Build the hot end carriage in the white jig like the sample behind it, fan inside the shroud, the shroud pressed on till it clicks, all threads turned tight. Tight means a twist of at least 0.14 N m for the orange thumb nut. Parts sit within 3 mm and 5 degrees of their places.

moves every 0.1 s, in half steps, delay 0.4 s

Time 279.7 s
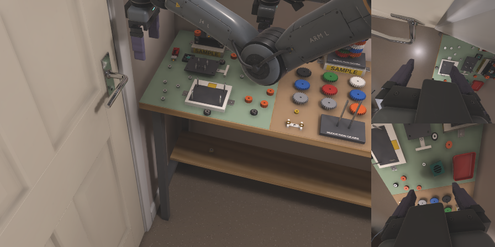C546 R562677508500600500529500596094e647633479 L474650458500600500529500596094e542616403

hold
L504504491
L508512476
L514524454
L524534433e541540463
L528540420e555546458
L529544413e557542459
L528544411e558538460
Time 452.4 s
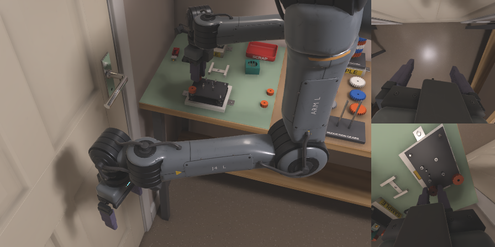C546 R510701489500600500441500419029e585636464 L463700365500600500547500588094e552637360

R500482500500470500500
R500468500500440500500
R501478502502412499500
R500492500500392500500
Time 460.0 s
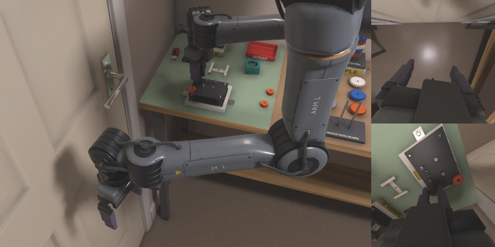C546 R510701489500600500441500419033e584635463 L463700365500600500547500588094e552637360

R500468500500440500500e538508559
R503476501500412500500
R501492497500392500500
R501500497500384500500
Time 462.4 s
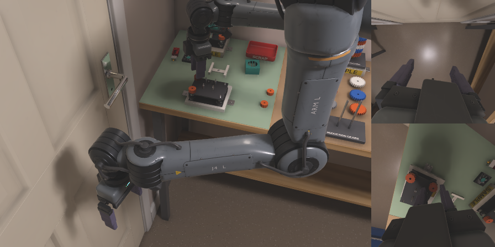C546 R510697489500600500456500590034e595637468 L463700365500600500547500588094e552637360

R500500500499384498500e482496505
R500500500500382500500e495498503
R503504501500386500500e501500506
R500518500500404500500e505500527
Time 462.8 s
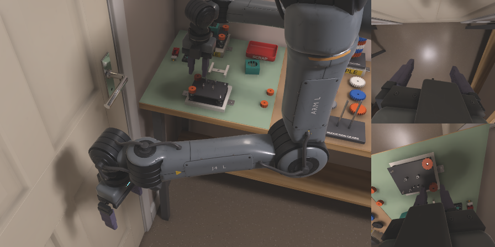C546 R510697489500600500401500510034e588636470 L463700365500600500547500588094e552637360

R499532498500426500486e506498551
R501524502500458500500
hold
hold
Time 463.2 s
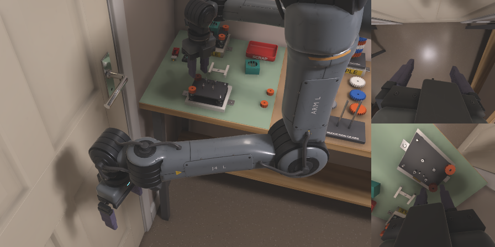C546 R510697489500600500427500431034e588636473 L463700365500600500547500588094e552637360

hold
R500500500
hold
R500500500500500500495
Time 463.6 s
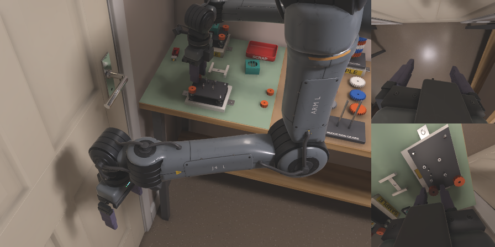C546 R510701489500600500448500415029e588636478 L463700365500600500547500588094e552637360

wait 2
R500500500500530500500
R500500500500562500500
R500500500500590500500
R500500500500608500500
R500500500500614500500
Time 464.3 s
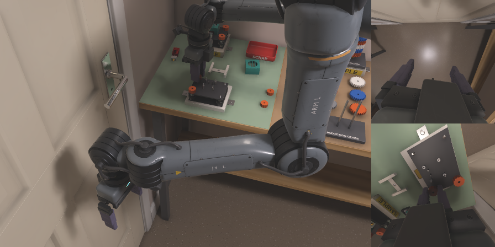C546 R510701489500600500440500420023e589636477 L463700365500600500547500588094e552637360

R500500500500616500500
R500500500500618500500
R500500500500618500500
R500500500500616500500
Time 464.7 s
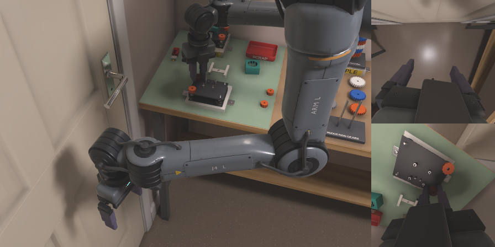C546 R510701489500600500401500484023e593637473 L463700365500600500547500588094e552637360

R500500500500616500500
R500500500500616500500
R500500500500616500500
R500500500500616500500
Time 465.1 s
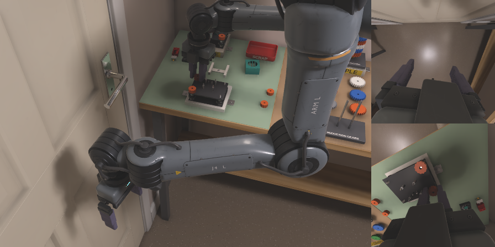C546 R510701489500600500426500567023e597637470 L463700365500600500547500588094e552637360

R500500500500618500500
R500500500500618500500
R500500500500616500500
R500500500500616500500
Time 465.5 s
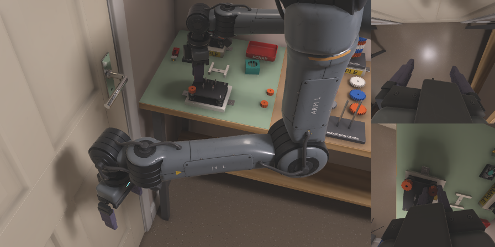C546 R510701489500600500506500600023e598637469 L463700365500600500547500588094e552637360

R500500500500618500500
R500500500500616500500
R500500500500616500500
R500500500500616500500
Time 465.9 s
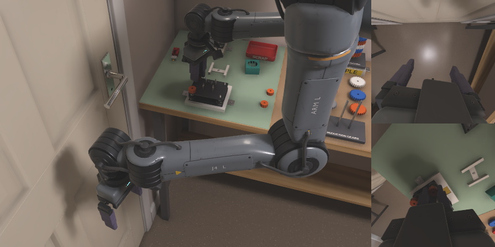C546 R510701489500600500575500566023e597637468 L463700365500600500547500588094e552637360

R500500500500618500500
R500500500500618500500e461494482
R499500498500616500500e468494483
R499500498500616500500e485496492
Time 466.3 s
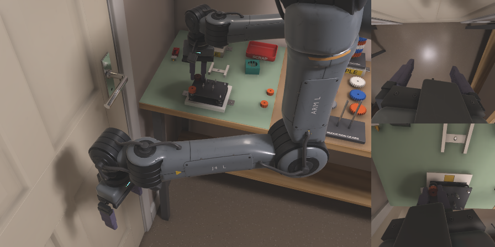C546 R510702489500600500596500472023e591637467 L463700365500600500547500588094e552637360

R500500500500616500500e494500497
R500500500500618500500e500500500
R500500500500614500500e504500503
R500500500500598500500e499500498
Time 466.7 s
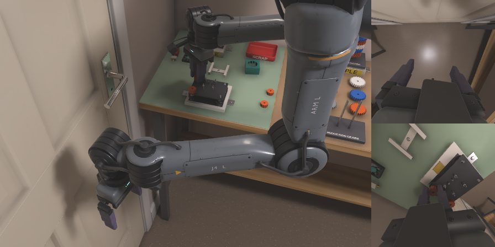C546 R510702489500600500548500413023e586636464 L463700365500600500547500588094e552637360

R500500500500576500500e495500496
R500500500500544500500
R500500500500516500500
hold
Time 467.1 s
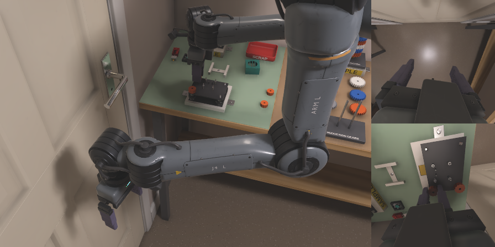C546 R510702489500600500459500409024e585636464 L463700365500600500547500588094e552637360

hold
R499500498500516500500
R499500498500528500500e496500497
R499500498500522500500
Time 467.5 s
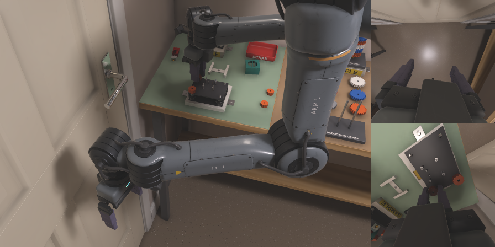C546 R510702489500600500442500419024e584635464 L463700365500600500547500588094e552637360

R502500499
hold
hold
R499500498500516500500
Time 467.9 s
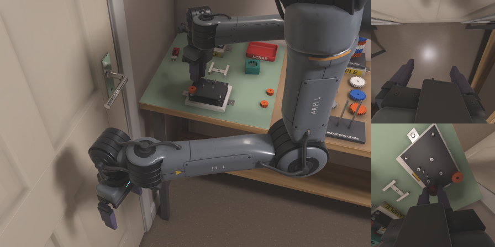C546 R510702489500600500432500427024e584635463 L463700365500600500547500588094e552637360

R499500498500530500500
R499500498500524500500
hold
hold
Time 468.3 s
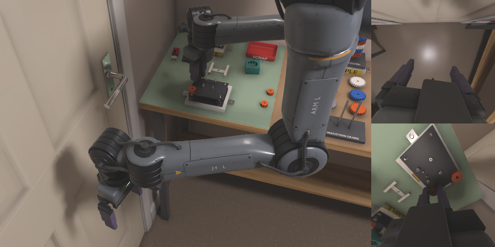C546 R510702489500600501428500430024e583635463 L463700365500600500547500588094e552637360

R499500498498502501510
hold
hold
hold
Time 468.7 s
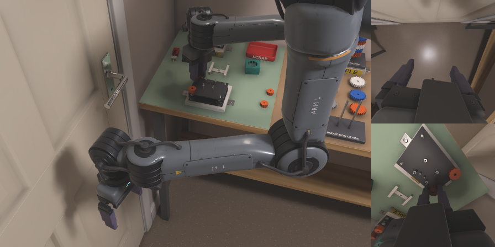C546 R510702489500600501422501438024e582635462 L463700365500600500547500588094e552637360

hold
hold
R501496502
R501480502e513504543
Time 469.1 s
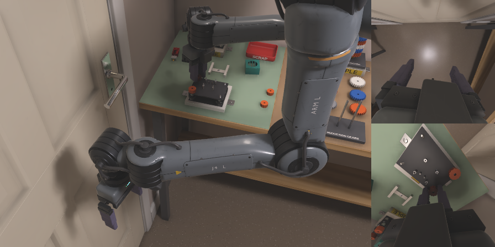C546 R510702489500600500422500438034e582635462 L463700365500600500547500588094e552637360

R503464501500494500504e527506578
R520464496500468500500e551506580
R540472486499436498500e569506559
R556486477499414498500
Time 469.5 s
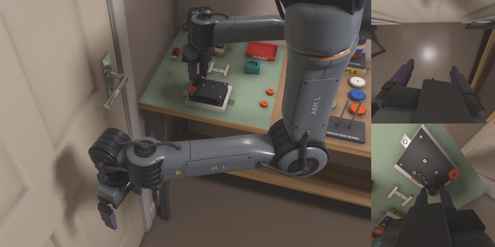C546 R510700488500600500421500438034e583635465 L463700364500600500547500588094e552637360

R562498476500402500500
R564510475500398500500
R565514477500396500500
R563512478498396501500
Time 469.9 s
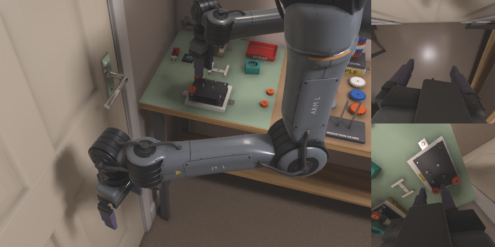C546 R517694486500600500454501411038e597637478 L463700365500600500547500588094e552637360

R565512477499396498500
R564514475500398500500
R562514476500398500500
R562514476500396500500
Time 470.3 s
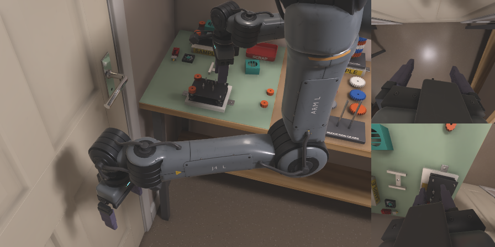C546 R531696481500600500531500405038e615636472 L463700365500600500547500588094e552637360

R563514478500396500500
R573516475500398500500
R576518473500400500500
R560516477500410500500
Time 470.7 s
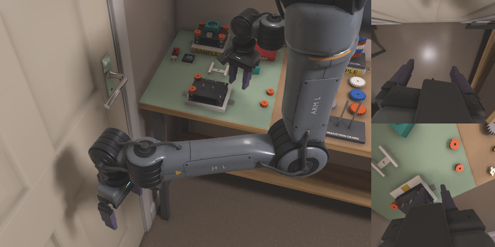C546 R544698476500600500585500447038e628633468 L463700364500600500547500588094e552637360

R540514486500424500500
R520512492499448498500
R512510496499470498500
R504506498500486500500
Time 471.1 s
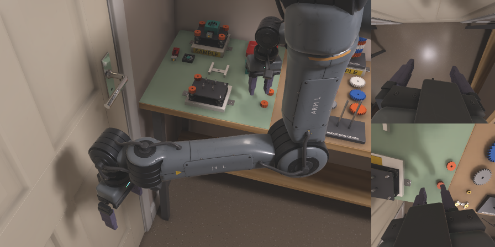C546 R561702470500600501596500529038e647624464 L464700365500600500547500588094e552637360

hold
hold
hold
R500512500
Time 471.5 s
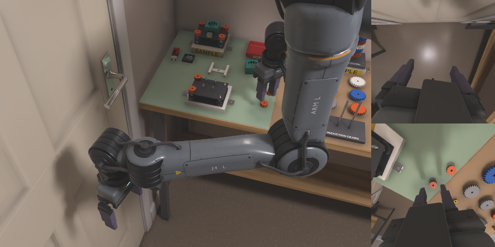C546 R564704469500600500584500555038e650622466 L463700365500600500547500588094e552637360

R500524500
R499532498
R499532498e491506496
R500524500e494504497
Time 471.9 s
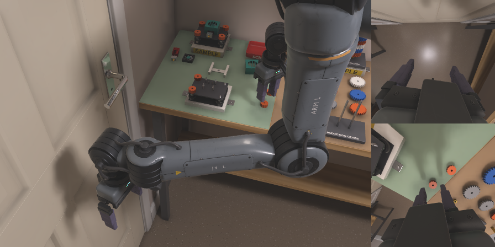C546 R564706469500600501584500554038e650622465 L463700365500600500547500588094e552637360

R500516500498500501482e496502497
R500508500e499500498
R500502500500500500500e499500498
hold
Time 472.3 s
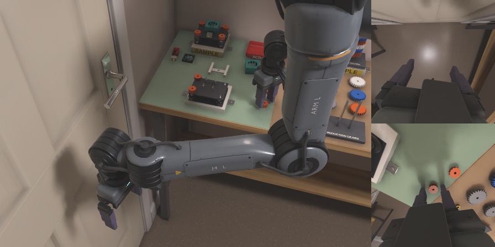C546 R564712469500600500584500554038e648623464 L463700365500600500547500588094e552637360

hold
hold
R500498500
R496484502500498500495
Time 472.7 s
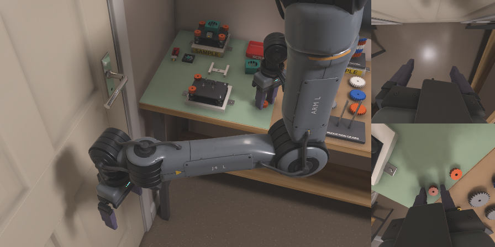C546 R563713469500600500584500554024e647624464 L463700365500600500547500588094e552637360

R493472504500490500500
R489474506500458500500
R485480506500422500500
R482482509500406500500
R478482509500402500500
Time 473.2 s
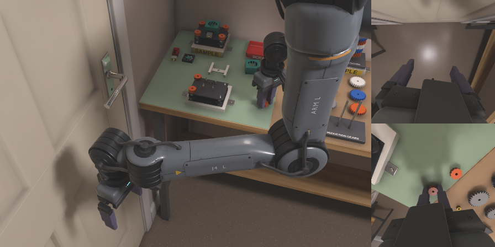C546 R563711469500600500583500556023e648623465 L463700365500600500547500588094e552637360

R473484509500400500500
R468484512500400500500
R466484513499400498500
R466486513499400498500
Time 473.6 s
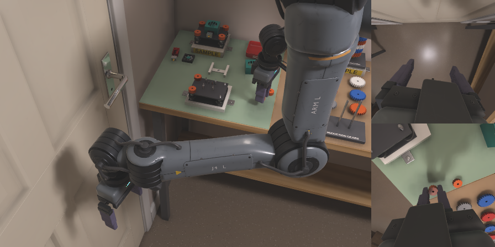C546 R560706471500600500538500592023e645625470 L463700365500600500547500588094e552637360

R468488512500400500500
R473488512500400500500
R473488512500400500500
R472488510500400500500
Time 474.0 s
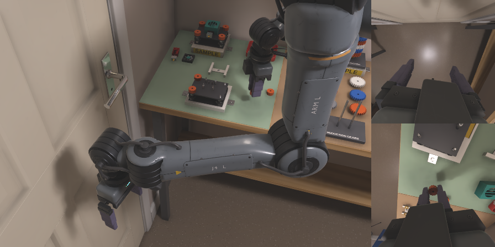C546 R553702473500600500463500593023e637629467 L463700365500600500547500588094e552637360

R472488510500400500500
R472490510502400499500e456508471
R472490510502400499500e468506474
R474488511500400500500e470504477
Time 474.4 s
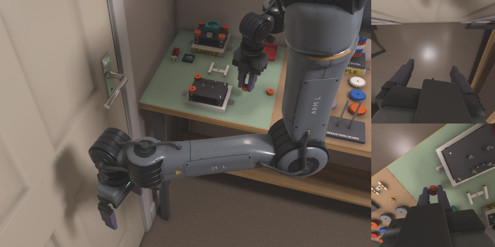C546 R546700476500600500409500541023e625634464 L463700365500600500547500588094e552637360

R473486512500400500500e467502484
R473488512500402500500e468502487
R476490510500412500500e475504491
R480492508500426500500e478502493
